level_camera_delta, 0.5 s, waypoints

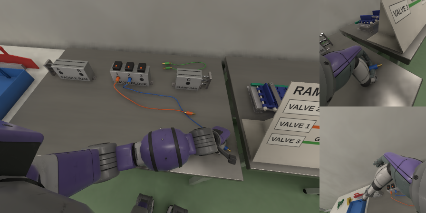R -11 -9 258, -93 23 28, 29 1 96, 96, tips 15 -12 123, 21 106 124, 4 106 125, -13 107 122. L 254 569 172, 30 93 -21, -58 0 -82, 2, tips 18 -34 106, 18 -59 107, 6 -44 67, -10 -40 59. Base. Head 16 57. Camera 565, 0 84 55, 100 0 0

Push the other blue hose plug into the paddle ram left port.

R500500500 L493476504500497500498t500498498i501505498m500500496r500499498 B500500500
